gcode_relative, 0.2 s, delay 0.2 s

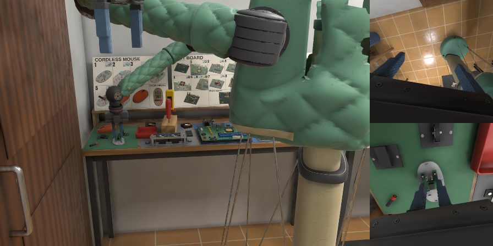R 809 -270 20, 0 -1 -100, -85 -53 0, 22. L 299 528 535, 0 0 -100, 0 -100 0, 110. Base. Camera -25 1104 581, 31 -90 -30, -95 -32 -1

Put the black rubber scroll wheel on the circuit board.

T1 G91 G1 X8.3 Y-35.6 Z6.0 A0.0 B-0.1 C-2.7 S22.4
T2 G91 G1 X-0.5 Y-0.3 Z0.3
